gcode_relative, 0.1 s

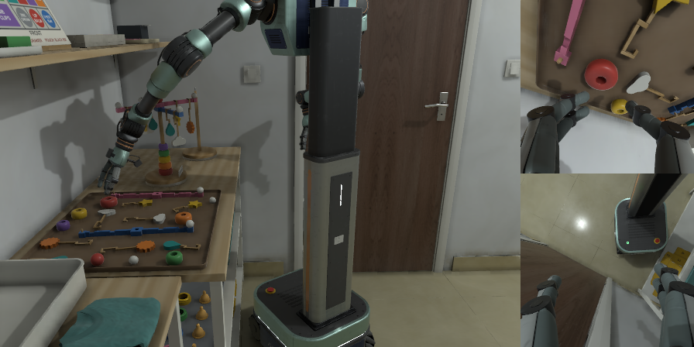R 313 -257 866, -30 -5 -95, 0 100 -5, 126, tips 0 -75 146, 12 74 147, -12 74 147. L 180 762 898, 1 50 -86, -100 1 -1, 51, tips 0 35 146, 12 -33 147, -12 -33 146. Base. Camera -1220 973 1390, 81 -48 -33, -52 -86 -2

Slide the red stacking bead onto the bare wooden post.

T2 G91 G1 X2.0 Y-1.8 Z-1.3 A0.0 B0.0 C0.2 S72.3
